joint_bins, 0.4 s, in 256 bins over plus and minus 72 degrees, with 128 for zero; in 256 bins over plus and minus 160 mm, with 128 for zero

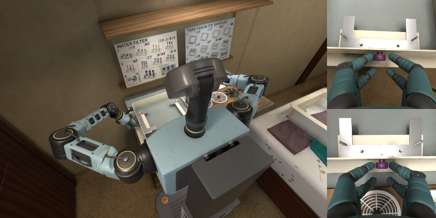R joints 79 70 -92 100 -78 67 -152, 470 -280 46, 4 36 -93, 100 -5 3, 29, tips 19 -22 131, 19 23 131, -19 19 130, -19 -19 130. L joints 95 50 -114 94 -58 52 -153, 485 140 43, -4 -51 -86, -100 3 3, 29, tips 18 22 130, 19 -23 131, -19 -19 130, -19 19 130. Torso joints 649. Base. Camera -188 204 828, 64 -27 -72, -44 -90 -6

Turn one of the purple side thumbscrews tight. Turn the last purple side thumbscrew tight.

113 149 122 152 71 76 150 47 128 132 128 128 124 128 128 126 129 128 131 129 111 95 132 64 151 181 124 45 128 124 128 128 132 128 128 132 128 128 124 128 128 128 128 128
